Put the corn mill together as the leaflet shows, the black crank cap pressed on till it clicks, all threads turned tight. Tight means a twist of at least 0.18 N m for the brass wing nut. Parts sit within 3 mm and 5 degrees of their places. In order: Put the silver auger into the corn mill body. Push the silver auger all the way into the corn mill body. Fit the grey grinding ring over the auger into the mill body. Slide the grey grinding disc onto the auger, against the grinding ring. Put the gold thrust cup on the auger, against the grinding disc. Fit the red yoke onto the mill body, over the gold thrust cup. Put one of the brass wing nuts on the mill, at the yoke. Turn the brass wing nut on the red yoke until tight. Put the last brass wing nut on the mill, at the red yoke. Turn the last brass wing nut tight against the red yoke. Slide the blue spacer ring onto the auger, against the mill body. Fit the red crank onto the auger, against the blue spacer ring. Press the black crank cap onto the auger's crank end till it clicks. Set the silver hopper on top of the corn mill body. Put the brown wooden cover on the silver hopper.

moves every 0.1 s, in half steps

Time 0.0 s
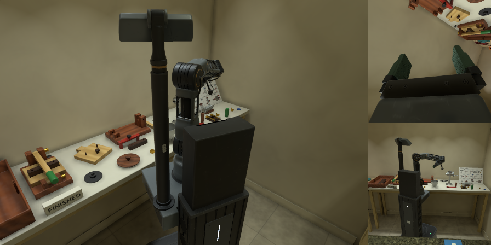C527 R502591536422558524495534406094e505553449

hold
B500500501
B500500505
B500500510
B500500515
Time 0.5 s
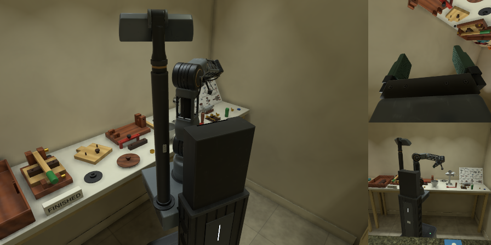C527 R501591536422558523497534406094e505553448

B500500519
B500500524
B500500528
B500500532
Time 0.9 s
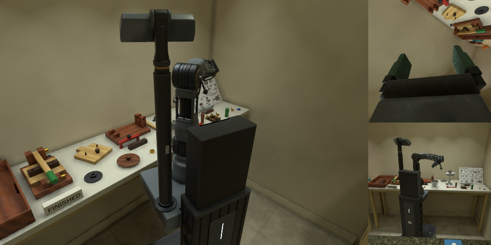C527 R494591535420558518503534406094e504553448

R498500500 B500500536
B500500541
B500500545
B500500548
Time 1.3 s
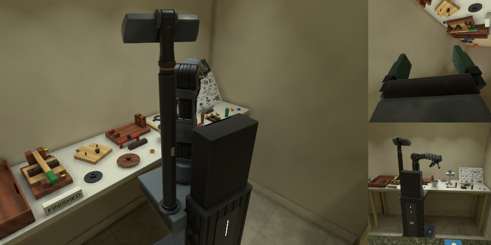C527 R483591532419558508515534407094e504553446

B500500552
B500500555
B500500559
B500500562
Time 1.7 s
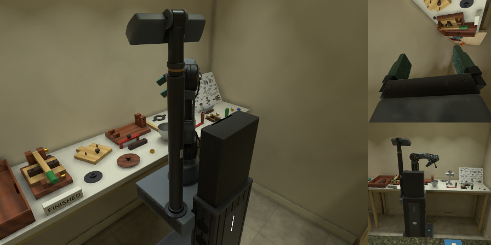C527 R468591525419558494531534411094e503553444

B500500565
B500500568
B500500571
B500500574
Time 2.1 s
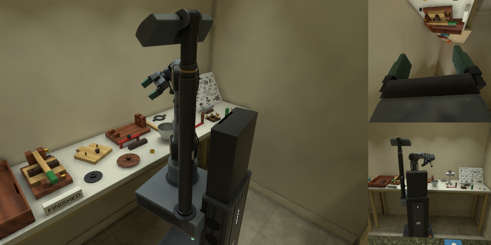C527 R451591513422558477549534419094e502553442

B500500576
B500500578
B500500580
B500500582
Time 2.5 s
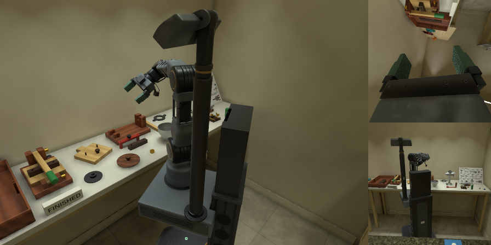C527 R435591496429558459566534433094e502553439

B500500583
R500500498 B500500584
B500500584
B500500585
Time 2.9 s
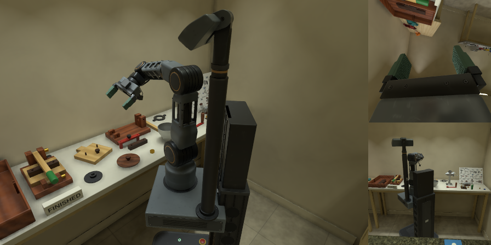C527 R424591474442558442581534453094e503553436

B500500586
B500500586
B500500586
B500500585
